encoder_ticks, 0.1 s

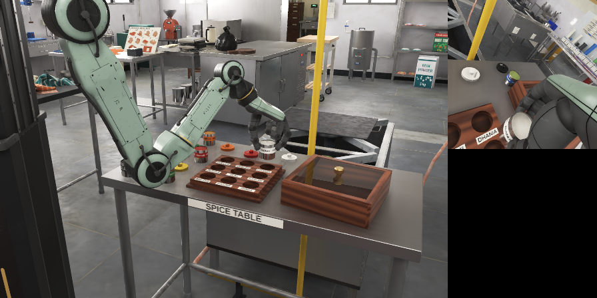R joints -31 14 122 -16 -101 18, 547 236 134, 1 1 -100, 100 8 1, 42, tips 19 25 149, 31 86 150, 8 86 150, -14 51 67. Torso joints 663. Base. Camera 331 -898 558, 7 93 -36, 100 -7 0
1697,2208,3437,1871,901,2257,42,19,25,149,31,86,150,8,86,150,-14,51,67,663,0,0,2048

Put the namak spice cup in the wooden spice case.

1685,2166,3453,1866,915,2271,27,22,44,145,30,75,148,7,77,148,-14,52,67,663,0,0,2048
